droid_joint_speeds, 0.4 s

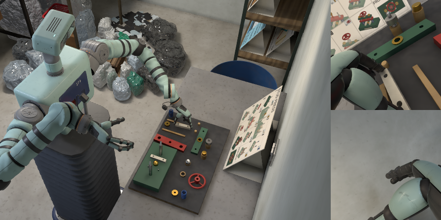R joints 82 88 -35 123 -136 82 -64, 463 -219 662, 65 71 -28, 71 -69 -9, 81, tips 13 -10 103, 18 89 104, 3 90 105. L joints 12 65 -40 99 46 -40 72, 428 356 49, 4 -26 -97, -98 -19 1, 53, tips 12 5 104, 12 -84 105, 6 -37 59. Torso joints 408. Base. Camera 892 -830 1608, -29 60 -75, 90 44 1

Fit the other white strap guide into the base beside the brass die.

[0.00, 0.00, 0.00, 0.00, 0.00, 0.00, 0.00, 0.00, 0.000, 0.000, 0.000, 0.000, 0.000, 0.000, 0.000, 0.000, 0.000, 0.42, -0.23, -0.05, 0.01, 0.20, -0.49, 0.12, 0.52, 0.000, 0.000, 0.000, 0.000, 0.000, 0.000, 0.000, 0.000, -0.008, 0.000, 0.000, 0.000, 0.000]
